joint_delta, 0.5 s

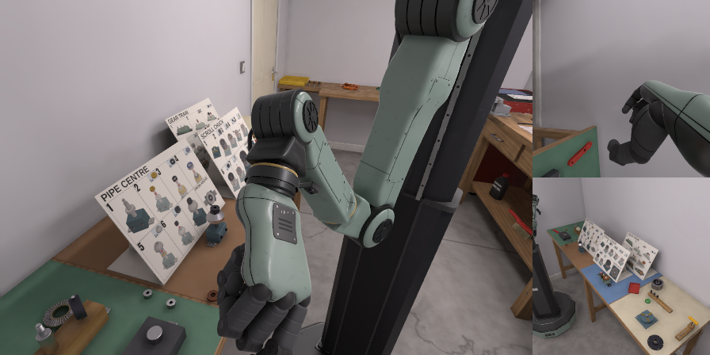R joints 17 4 140 32 -103 -72, 522 -31 339, 48 -26 -84, 47 88 0, 42, tips 20 14 142, 19 98 144, 8 53 89, -14 48 79. Torso joints 838. Base. Camera 658 115 654, -68 -54 -49, -63 77 3

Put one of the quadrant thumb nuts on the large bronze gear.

R502500499501500499501t500500500m500500500r500500500 B572491352
